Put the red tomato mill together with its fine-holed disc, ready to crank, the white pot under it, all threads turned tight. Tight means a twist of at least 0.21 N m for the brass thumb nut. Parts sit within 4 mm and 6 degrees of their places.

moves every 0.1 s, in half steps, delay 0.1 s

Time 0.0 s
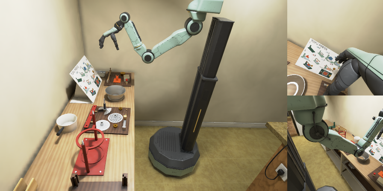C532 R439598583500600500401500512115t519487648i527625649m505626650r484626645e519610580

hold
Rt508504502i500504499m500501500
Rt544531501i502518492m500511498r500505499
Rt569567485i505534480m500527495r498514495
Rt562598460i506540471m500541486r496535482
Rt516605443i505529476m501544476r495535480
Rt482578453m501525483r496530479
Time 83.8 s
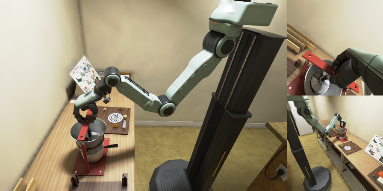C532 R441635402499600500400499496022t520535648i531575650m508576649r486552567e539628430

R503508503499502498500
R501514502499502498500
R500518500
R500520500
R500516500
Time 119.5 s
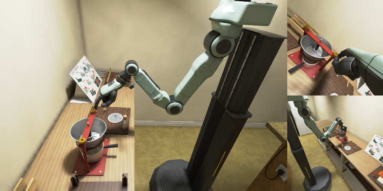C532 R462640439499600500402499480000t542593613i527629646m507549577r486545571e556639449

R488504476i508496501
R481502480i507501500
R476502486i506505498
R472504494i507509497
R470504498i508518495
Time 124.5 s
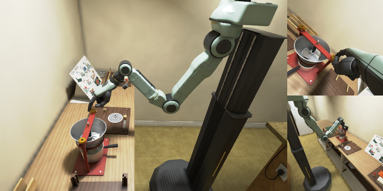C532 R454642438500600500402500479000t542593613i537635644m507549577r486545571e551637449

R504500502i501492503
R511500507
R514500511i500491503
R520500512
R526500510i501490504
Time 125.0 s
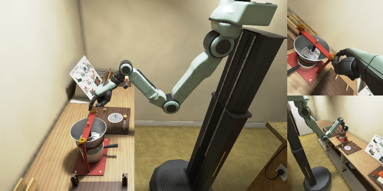C532 R456641440500600500402500480000t542593613i536634644m507549577r486545571e552637450

R528498503i502490504
R526498494
R520498486i503495501
R513500484i503500499
R507500489i503503499
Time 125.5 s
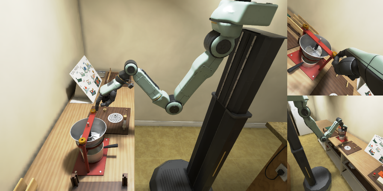C532 R461641439500600500402500479000t542593613i538623648m507549577r486545571e556639449

R503500497i500507498
Ri499505499
Ri499505498
Ri499505498
Ri499506498
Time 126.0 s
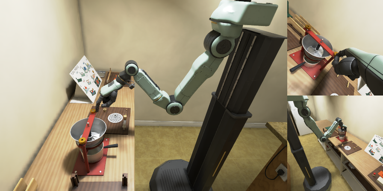C532 R462641439500600500402500478000t542593613i537626647m507549577r486545571e556639449

Ri499508497
Ri500509497
Ri500509496
Ri500510496
Ri500511496
R495498491
R495498484i500512495
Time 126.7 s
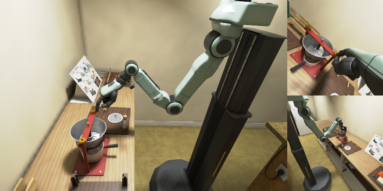C532 R463641439500600500402500478000t542593613i536628646m507549577r486545571e556639449

R489498480
R484498474
R487500462
R491498451i505518493
R490482459i507520493
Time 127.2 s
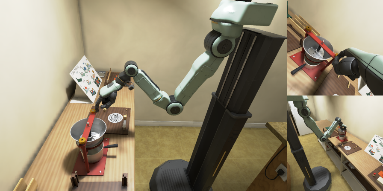C532 R462641434500600500402500480000t542593613i532622648m507549577r486545571e556639446

R491466476i506514494
R497456468500494500500i502496502
R501454448498490501500i500491504
R502470423498488501500
R498490409500488500500
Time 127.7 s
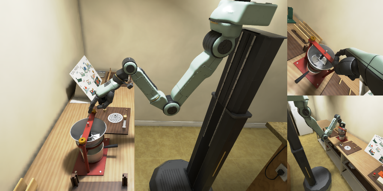C532 R460631421499600500403499474000t542593613i538635644m507549577r486545571e548635441

R494506404500488500500
R492516411500488500500
R495528427499488498500
R497534443499490498500
R498536466
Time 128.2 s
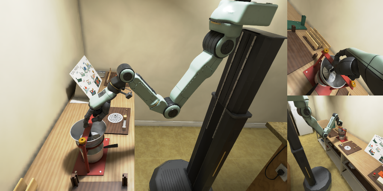C532 R459635398500600500407501463000t542593613i537632645m507549577r486545571e547633433

R500532484
R509518480
R519506466
R519498469
R514498476
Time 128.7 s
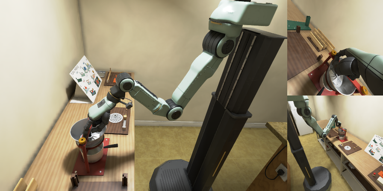C532 R461640390500600500407500463000t542593613i533632645m507549577r486545571e551635431

R508500475i504501500
R500502474500496500500i504504499
R491502476i505505498
R484500480i505505498
R478502482i507509497
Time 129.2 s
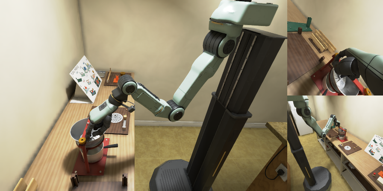C532 R462640385500600500407500463000t542593613i533620649m507549577r486545571e551634429

R473504486i507513496
R469506494i505518494
R467504504i503518494
R471502516i499517494
R482500525i497513495
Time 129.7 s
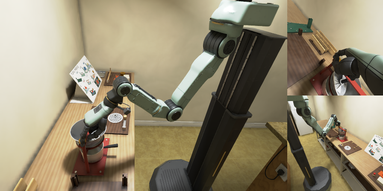C532 R457641382500600500408500461000t542593613i544633644m507549577r486545571e547632428

R493498526i495507497
R501500520
R509500514i496493503
R513500513i497490504
R516500513i498495503
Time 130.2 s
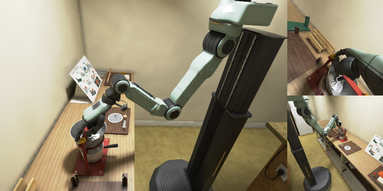C532 R456641388500600500408500462000t542593613i538641641m507549577r486545571e548633430

R522500511i500493503
R527500504i501492503
R526500494i502490504
R521500485i503490504
R515500480i504491504
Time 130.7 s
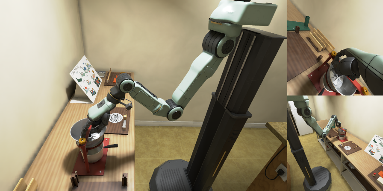C532 R461640390500600500407499464000t542593613i532635644m507549577r486545571e551635431

R511502476i505492503
R504504471
R494504471i506498501
R484504480i506500500
R477502488i506506498
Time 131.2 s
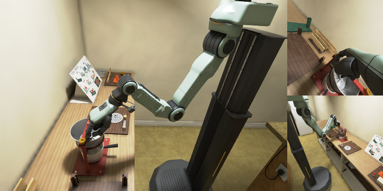C532 R462640385500600500407500463000t542593613i536619649m507549577r486545571e551634429

R475502492i504512496
R473504499i504513496
R473502504i502513496
R473500514i499512496
R479500522i496510497
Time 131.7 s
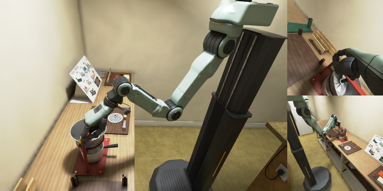C532 R457641383500600500408500460000t542593613i547627646m507549577r486545571e547632428

R487500526i494506498
R497500525i493502500
R509500521i493500501
R517500517i493499501
R520500515i492497502
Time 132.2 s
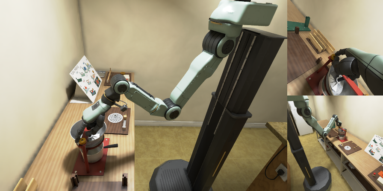C532 R456641388500600500408500462000t542593613i540642640m507549577r486545571e548633430

R522500511
R524498504i497493503
R523500497i498492504
R520500489i500490504
R514500483i501489504
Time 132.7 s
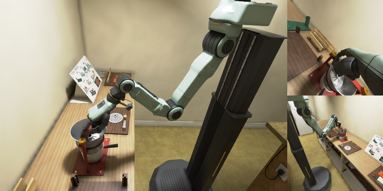C532 R461641390500600500407500463000t542593613i530638643m507549577r486545571e552635431

R509500480i504489504
R502502477i506492503
R495502475i507496501
R487502477i506499500
R479502484i506504499
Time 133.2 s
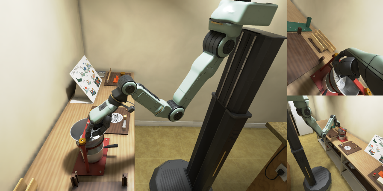C532 R462641385500600500407500463000t542593613i532619648m507549577r486545571e551634429

R476502489i507507498
R472504494i507511497
R469506500i506518496
R469506507i504519496
R472508513i502523495
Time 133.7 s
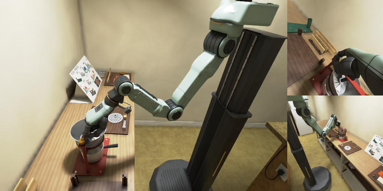C532 R459641383500600500408500460000t542593613i541608650m507549577r486545571e548633428

R475506523i500525494
R479504528i497528492
R480502526i492525493
Ri487520493
Ri488510496
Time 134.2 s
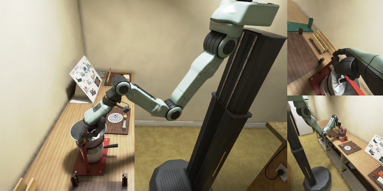C532 R455642386500600500409500459000t542593613i546643640m507549577r486545571e547633430

R501498502i491501500
Ri497491504
R502500493i500487506
R500500497
Ri502495502
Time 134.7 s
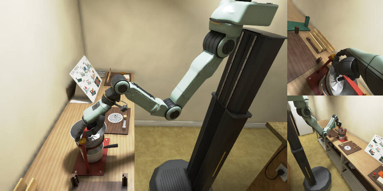C532 R455641387500600500407500462000t542593613i536639642m507549577r486545571e547633430

R501500502i501494503
Ri501493503
R503500500i500492503
R508502506i500491503
R514502514i500490504
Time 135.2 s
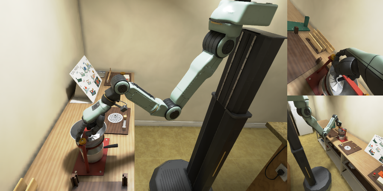C532 R455641387500600500407500463000t542593613i537636643m507549577r486545571e547633430

R523500515i501490504
R528500508i501489504
R526500500
R522500492i503494501
R518498488
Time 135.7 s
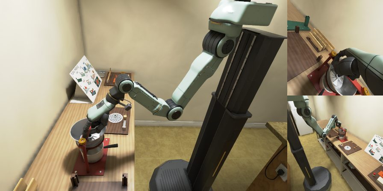C532 R460641390500600500407500463000t542593613i535626647m507549577r486545571e551635431

R513498484i504499500
R506500482i501506499
R499500483i499507498
R492500484i499507498
R485500481i500507498
